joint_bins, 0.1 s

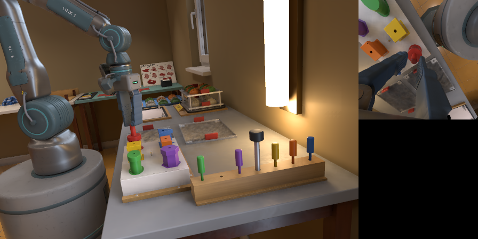R joints 25 -13 140 0 53 -54, 274 -110 140, -1 1 -100, -48 88 1, 25. Torso joints 105. Base. Camera 197 -886 336, 28 92 -26, 94 -32 -11

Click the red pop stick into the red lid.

131 130 126 128 126 125 72 128 128 128 128
